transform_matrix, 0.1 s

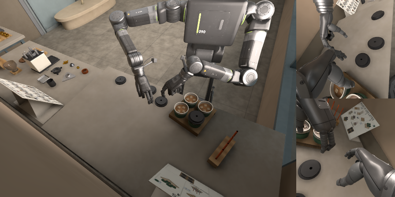R 427 -285 146, 0 1 -100, 81 59 1, 84, tips 15 -3 124, 24 96 125, 7 96 125, -10 40 66, -22 39 60. L 363 -153 136, -1 0 -100, -50 87 1, 85, tips 15 3 124, 24 -97 125, 6 -97 125, -10 -40 66, -21 -39 59. Base. Camera 967 -59 847, -58 -24 -78, -28 96 -9
right matrix: -0.586 0.810 0.002 0.427 0.810 0.586 0.006 -0.285 0.004 0.005 -1.000 0.146; gripper: 0.084; thumb: 0.015 -0.003 0.124; index: 0.024 0.096 0.125; middle: 0.007 0.096 0.125; ring: -0.010 0.040 0.066; little: -0.022 0.039 0.060
left matrix: -0.868 -0.497 -0.005 0.363 -0.497 0.868 0.004 -0.153 0.002 0.006 -1.000 0.136; gripper: 0.085; thumb: 0.015 0.003 0.124; index: 0.024 -0.097 0.125; middle: 0.006 -0.097 0.125; ring: -0.010 -0.040 0.066; little: -0.021 -0.039 0.059
base: 0.000 0.000 0.000

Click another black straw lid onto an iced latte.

right matrix: -0.607 0.795 0.002 0.404 0.795 0.607 -0.001 -0.342 -0.002 0.001 -1.000 0.146; index: 0.024 0.097 0.125; middle: 0.006 0.096 0.125; little: -0.021 0.039 0.060
left matrix: -0.868 -0.497 -0.002 0.352 -0.497 0.868 -0.001 -0.202 0.002 0.000 -1.000 0.111
